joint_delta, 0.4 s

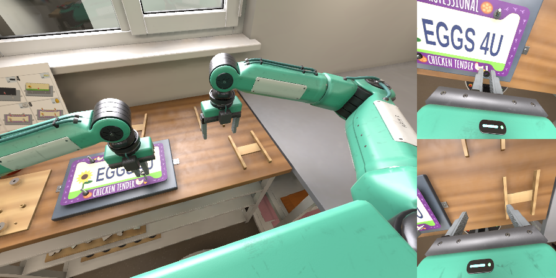R joints 83 43 -76 118 89 -100 74, 500 -168 117, 0 0 -100, 0 -100 0, 92. L joints 79 35 -80 124 84 -98 88, 443 97 78, 1 0 -100, 0 -100 0, 15. Torso joints 515. Base. Head -16 48. Camera 131 -22 524, 64 -18 -75, -28 -96 0

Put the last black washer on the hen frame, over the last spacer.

L488501491499483508497494 B500500500 E500500
